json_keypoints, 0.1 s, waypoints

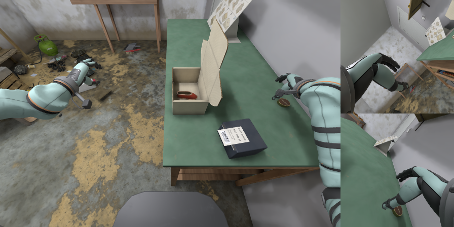R 564 -443 930, 38 -5 -92, 85 -36 38, 72, tips 13 -3 105, 18 82 106, 3 81 105. L 571 288 991, 70 -13 -71, -69 13 -71, 44, tips 12 -11 104, 18 -67 105, 4 -67 105. Base. Head 1 44. Camera 172 1 1300, 58 1 -82, 1 -100 0
{"right": {"points": [517.8, -436.1, 1040.9, 524.7, -425.9, 913.0, 603.2, -459.2, 947.6], "thumb": [12.6, -2.9, 104.6], "index": [17.6, 82.0, 105.6], "middle": [3.2, 81.4, 105.4]}, "left": {"points": [487.0, 302.7, 1075.6, 548.5, 291.7, 968.3, 592.8, 283.6, 1013.5], "thumb": [12.3, -10.9, 104.4], "index": [17.6, -67.2, 105.2], "middle": [3.7, -67.4, 105.1]}, "base": [0.0, 0.0, 0.000], "head": [0.012, 0.765]}

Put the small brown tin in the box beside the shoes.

{"right": {"points": [539.3, -477.6, 1031.7, 533.9, -457.0, 905.2, 600.7, -515.3, 925.5], "thumb": [12.7, -2.8, 104.6], "index": [17.6, 81.2, 105.4], "middle": [3.2, 81.6, 105.4]}, "left": {"points": [486.6, 303.3, 1075.7, 548.0, 292.3, 968.3, 592.5, 284.1, 1013.7], "thumb": [12.4, -10.5, 104.4], "index": [17.6, -67.4, 105.2], "middle": [3.6, -67.2, 105.0]}, "base": [0.2, -0.5, 0.001], "head": [0.007, 0.764]}
